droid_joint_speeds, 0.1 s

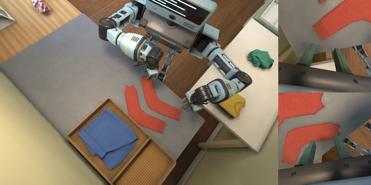R joints 140 11 -84 95 -73 97 -46, 450 16 163, 0 1 -100, -74 -68 0, 45. L joints 141 54 -88 99 102 -104 3, 518 312 165, 0 1 -100, -68 -73 -1, 45. Torso joints 294. Base. Camera 926 57 1041, -37 -4 -93, -44 89 14

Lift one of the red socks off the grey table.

[0.00, -0.02, -0.01, -0.03, 0.00, 0.00, -0.01, 0.59, -0.01, 0.00, 0.00, -0.02, -0.01, 0.01, -0.02, 0.59, 0.000, -0.091, -0.135, 0.20]
